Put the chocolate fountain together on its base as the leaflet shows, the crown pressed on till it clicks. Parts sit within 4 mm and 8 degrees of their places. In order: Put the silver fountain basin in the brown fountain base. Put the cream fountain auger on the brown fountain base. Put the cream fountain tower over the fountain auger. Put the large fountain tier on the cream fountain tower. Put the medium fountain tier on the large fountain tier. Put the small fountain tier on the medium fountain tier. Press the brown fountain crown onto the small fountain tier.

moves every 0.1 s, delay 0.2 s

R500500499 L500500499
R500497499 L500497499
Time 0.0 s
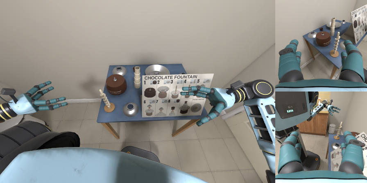C553 R552579293403519483482497598112t519434631i519566631m481566631r481434631e611595231 L403590315558531575577510436112t519566631i519434631m481434631r481566631e417608224

R500492499e500492500 L500492499e500492500
R500483499e500483500 L500483499e500483500
R500474499e500475500 L500474499e500475500
R500467499e501471501 L500467499e498471501
R500465499e501470502 L500465499e497470501
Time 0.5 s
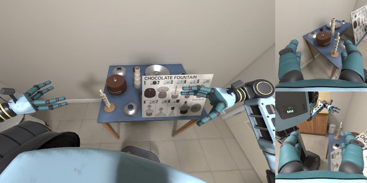C553 R552578293403519483482497598112t519434631i519566631m481566631r481434631e611595231 L403589315558531575577510436112t519566631i519434631m481434631r481566631e417608224

R500467499e501470501 L500467499e498471501
R500470499e500471500 L500471499e500471500
R500472499e500471500 L500472499e501471500
R500471499e500471500 L500471499e500471500
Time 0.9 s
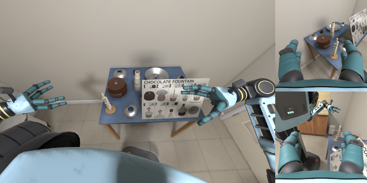C553 R552577293403519483482497598112t519434631i519566631m481566631r481434631e611594232 L403588315558531575577510436112t519566631i519434631m481434631r481566631e416607224

R500471499e500472500 L500471499e500471500
R500472499e500472500 L500472499e500472500
R500477499e499474499 L500477499e503473499
R500485499e499480498 L500484499e503479499
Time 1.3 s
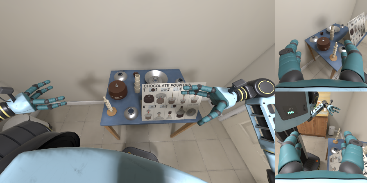C553 R552577293403519483482497598112t519434631i519566631m481566631r481434631e611594232 L403588315558531575577510436112t519566631i519434631m481434631r481566631e416607224

hold
hold
hold
hold
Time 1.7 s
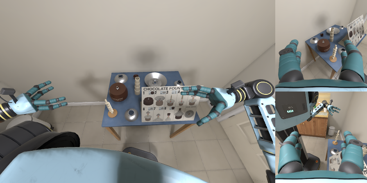C553 R552579293403519483482497598112t519434631i519566631m481566631r481434631e611595231 L403590315558531575577510436112t519566631i519434631m481434631r481566631e417608224

B500500501
B502498506
B504495515
B507492525
B510489534
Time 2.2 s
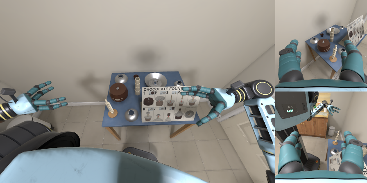C553 R553579293403519483482497598112t519434631i519566631m481566631r481434631e611595231 L403590315558531575577510436112t519566631i519434631m481434631r481566631e417608224

B513487542
B515484551
B517482559
B520480566
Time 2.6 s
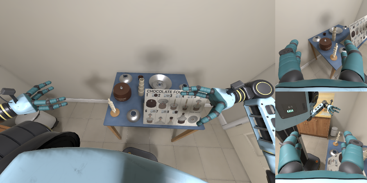C553 R553579293403519483482497598112t519434631i519566631m481566631r481434631e611595231 L403590315558531575577510436112t519566631i519434631m481434631r481566631e417608224

B522478571
B523477576
B524476580
B526475583
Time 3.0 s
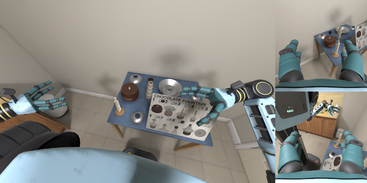C553 R553579293403519483482497598112t519434631i519566631m481566631r481434631e611595232 L403590315558531575577510436112t519566631i519434631m481434631r481566631e417608224

R499499500 B526474585
B526474586
B526475585
B526475583
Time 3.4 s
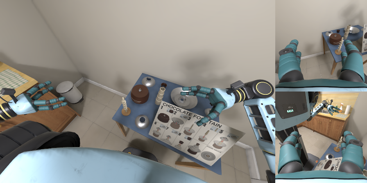C553 R552579293403519483482497598112t519434631i519566631m481566631r481434631e611595231 L403590315558531575577510436112t519566631i519434631m481434631r481566631e417608224

B525476581
B523477577
B521479572
B519480565
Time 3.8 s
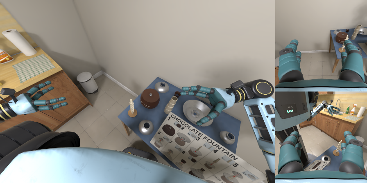C553 R552579293403519483482497598112t519434631i519566631m481566631r481434631e611595231 L403590315558531575577510436112t519566631i519434631m481434631r481566631e417608224

B518482559
B516484551
B513487543
B510489534
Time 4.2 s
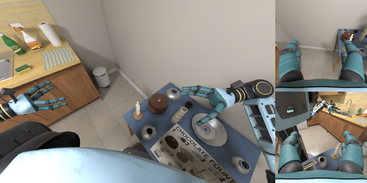C553 R552579293403519483482497598112t519434631i519566631m481566631r481434631e611595231 L403590315558531575577510436112t519566631i519434631m481434631r481566631e417608224

B507492525
L498500498 B504495516
hold
hold
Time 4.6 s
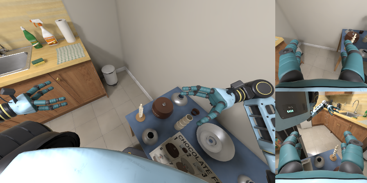C553 R552579293403519483482497598112t519434631i519566631m481566631r481434631e611595231 L403590315558531575577510436112t519566631i519434631m481434631r481566631e417607223

hold
hold
hold
R501501500501500500500t500501500i500499500m500499500r500501500 L502500500501501501500
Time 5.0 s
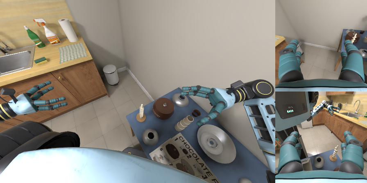C553 R552579293403519483482497598112t519434631i519566631m481566631r481434631e611595231 L403590315558531575577510436112t519566631i519434631m481434631r481566631e417608224

R504506501508500498500t500512500i500488500m500488500r500512500 L511501506505506504500
R508514503517501496500 L522503513510512508500
R514525506529500492500t500511500i500489500m500489500r500511500 L538506523517521514500
R520534508538499488500t500510499i500490499m500490499r500510499 L551508531522528518500
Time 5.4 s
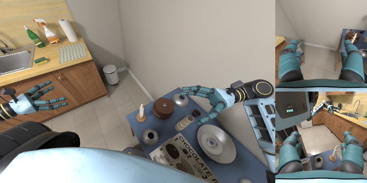C553 R553579293403520483482495598109t519437632i519563632m481563632r481437632e611595231 L404590315559531575576511435112t519566631i519434631m481434631r481566631e417608224

R525540509544497484500t500503501i500495501m500495501r500505501 L560507534527532520500
R529543509546495482500t500516500i500476500m500476500r500524500 L564505534530534521500
R532543508546492479500t500503500i500497500m500497500r500503500 L565501530532534521500
R536543506545489477500t500516499i500477498m500477498r500523498 L564498527534533521500
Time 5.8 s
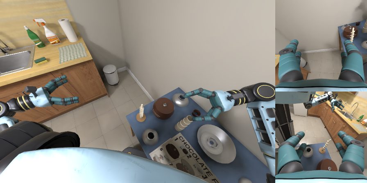C553 R558589296406534493480463591083t519451631i519550631m481550631r481450631e610596228 L417592324572527564553537424112t519566631i519434631m481434631r481566631e416611232

R539543504543486474500t500495500i500507499m500507499r500493499 L563495523535533520500
R543543501540484472500t500495499 L562493521536532520500
R547542498537481470500 L561491517536532519500
R550541495535478469500 L559490514537531519500
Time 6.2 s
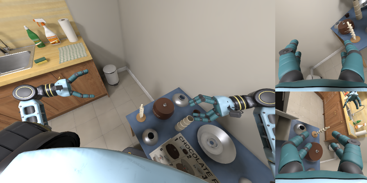C553 R569603299416554506460431561056t519462632i519534632m481534632r481466632e610597223 L438592333586526544514571431112t519566631i519434631m481434631r481566631e415613245

R553540491531474467500t500499500 L556489510537531518500
R556538487528472466500 L554488508537531518500
R558536482523469465500 L551488506537531517500
R560535478519467465500 L549487504538531517500
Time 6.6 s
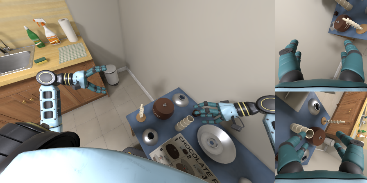C553 R584617298434574515429432521075t519454631i519546631m481546631r481454631e611595216 L457590337592531524478591465112t519566631i519434631m481434631r481566631e412612259

R559537475514467466500 L545488502538531517500
R557540472510467468500 L543488500538531517500
R552545471506469471500 L539490499538531517500
R547550470503471474500 L537491498537531517500
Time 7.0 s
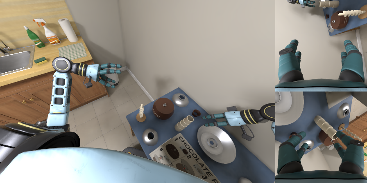C553 R603629293458589516410462480076t519454631i519546631m481546631r481454631e614590209 L473586339590542508457589514112t519566631i519434631m481434631r481566631e411608274

R543555470499473477500 L533494498537531517500
R540558470497474479500 L530497497536532517500e512480537
R536560472495477482500 L527501497536532518500
R531559475494480485500 L525503497535533518500e508476532
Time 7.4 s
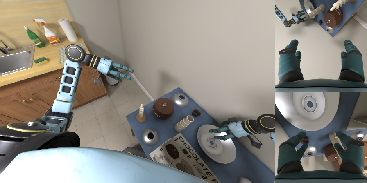C553 R619644284481597512414489450076t519454631i519546631m481546631r481454631e614586202 L485584339582558498455565561112t519566631i519434631m481434631r481566631e412602288

R521549483495486490500 L523506497534534519500e504472531
R512536489497492494500 L521508498532534519500e506473528
R504521495 L516508498526530517500e509478523
L512506499520524513500e507481518
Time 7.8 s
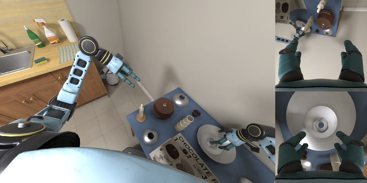C553 R630662276495600504427499431076t519454631i519546631m481546631r481454631e614586203 L493585338568574497474528592112t519566631i519434631m481434631r481566631e415595298

L506504498512515508500e503487511
hold
L500500499
hold
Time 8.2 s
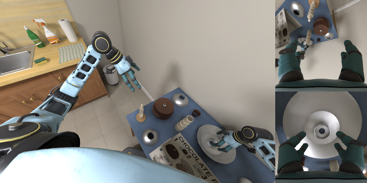C553 R631668275497600502429500429076t519454631i519546631m481546631r481454631e613588204 L498588338554584499500502600112t519566631i519434631m481434631r481566631e417588304

hold
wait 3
L498499498
R498499498
hold
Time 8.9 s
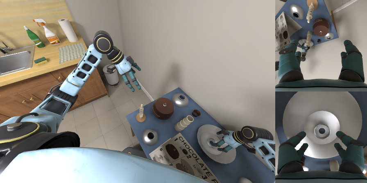C553 R631668275497600502429500429076t519454631i519546631m481546631r481454631e613588204 L498588338553585499502500600112t519566631i519434631m481434631r481566631e417587305

hold
R499499499
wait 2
R499508499t500505500i500496500m500496500r500504500
R499517499
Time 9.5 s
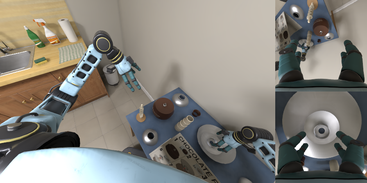C553 R631668275497600502429500429076t519454631i519546631m481546631r481454631e613588203 L498588338553585499502500600112t519566631i519434631m481434631r481566631e417587305

R499525500t500505500i500496500m500496500r500504500
R499528500t500505500i500496500m500496500r500504500
R498529500t500505500i500496500m500496500r500504500
R499528499t500505500i500496500m500496500r500504500
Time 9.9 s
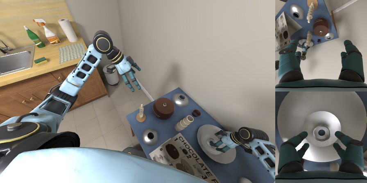C553 R631673275497600502429500429067t519459631i519542631m481542631r481458631e612590205 L498588338553585499502500600112t519566631i519434631m481434631r481566631e417587305

R499521499t500505500i500495500m500495500r500505500
R499513499t500505500i500495500m500495500r500505500
Rt500505500i500495500m500495500r500505500
R499502499500500499500t500505500i500495500m500495500r500505500
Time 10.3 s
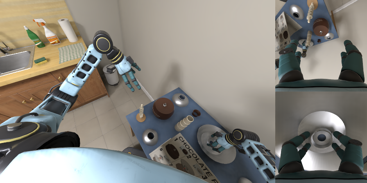C553 R631681275497600502429500429056t519465631i519538631m481538631r481462631e610594207 L498588337553585499502500600112t519566631i519434631m481434631r481566631e417587305

Rt500505500m500500499r500505500 L499500499
Rt500499500i500495500m500501500r500505500
Rt500499500r500505500
Rr500500499
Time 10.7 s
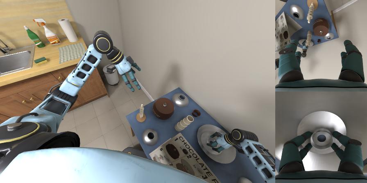C553 R631682275498600502429500429052t519469631i519536631m481536631r481467631e610595208 L498588338553585499502500600112t519566631i519434631m481434631r481566631e417587305

hold
Rt500506499i500491499m500490499r500510498
R500499499t500520495i500470492m500469492r500532490
R500495499t500532488i500453480m500453480r500547478
R499484499t500534485i500450475m500450474r500550472
R499472499t499532486
